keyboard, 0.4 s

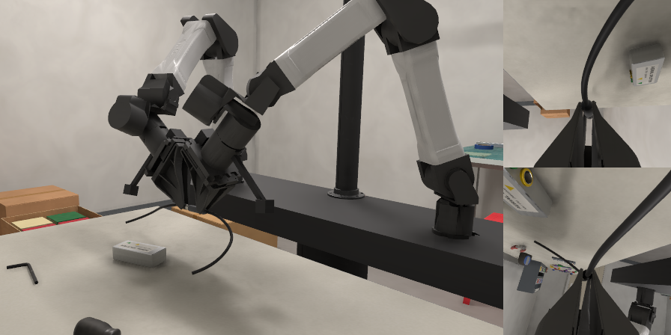R -131 210 835, 58 58 -58, 63 13 76, 9. L -85 208 795, -52 72 46, -65 2 -76, 11. Camera 1100, 0 16 99, 100 -1 0

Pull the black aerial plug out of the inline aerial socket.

R> a44 f26 w39 i13 e8 j10 x9 L> d81 f33 s38 k8 q7 l21 x10
